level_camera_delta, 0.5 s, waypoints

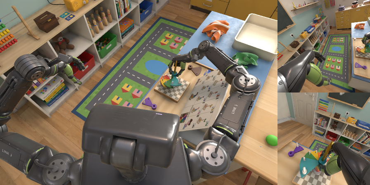R 159 798 640, -23 93 -29, -83 -3 56, 22, tips 15 27 124, 24 64 125, 6 64 125, -10 43 56, -22 42 51. L -284 566 465, 34 94 3, 6 1 -100, 63, tips 15 -8 125, 24 -86 126, 6 -86 125, -10 -40 66, -21 -39 59. Base. Camera 1713, -5 84 54, 100 6 0

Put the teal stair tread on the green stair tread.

R500494500500500500521t500487499i500515499m500514500r500498503l501498504 L500500500500500500501t500501500i500500500m500500500r500500500l500500500 B500500500
